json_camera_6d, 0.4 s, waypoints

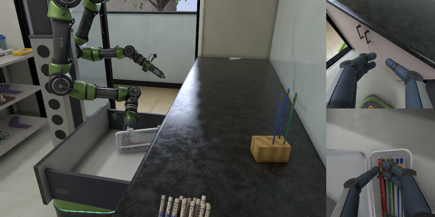R -183 161 1262, -19 97 12, -21 -16 96, 4, tips 0 -11 146, 12 10 147, -12 10 147. L -7 -204 1594, 72 47 51, 35 39 -85, 20, tips 0 20 145, 12 -18 147, -12 -18 147. Base. Camera 727, -1 -91 -42
{"right": {"position": [-0.183, 0.161, 1.262], "rotation": [-0.958, -0.161, -0.239, -0.214, -0.158, 0.964], "gripper": 0.004, "thumb": [0.000, -0.011, 0.146], "index": [0.012, 0.010, 0.147], "middle": [-0.012, 0.010, 0.147]}, "left": {"position": [-0.007, -0.204, 1.594], "rotation": [0.597, -0.793, -0.120, 0.347, 0.390, -0.853], "gripper": 0.020, "thumb": [0.000, 0.020, 0.145], "index": [0.012, -0.018, 0.147], "middle": [-0.012, -0.018, 0.147]}, "base": [0.000, 0.000, 0.000]}

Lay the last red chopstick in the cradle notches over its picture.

{"right": {"position": [-0.183, 0.161, 1.263], "rotation": [-0.958, -0.160, -0.239, -0.214, -0.158, 0.964], "gripper": 0.011, "thumb": [0.000, -0.014, 0.146], "index": [0.012, 0.014, 0.147], "middle": [-0.012, 0.013, 0.147]}, "left": {"position": [-0.008, -0.204, 1.594], "rotation": [0.597, -0.793, -0.121, 0.347, 0.391, -0.852], "gripper": 0.020, "thumb": [0.000, 0.020, 0.145], "index": [0.012, -0.018, 0.147], "middle": [-0.012, -0.018, 0.147]}, "base": [0.000, 0.000, 0.000]}
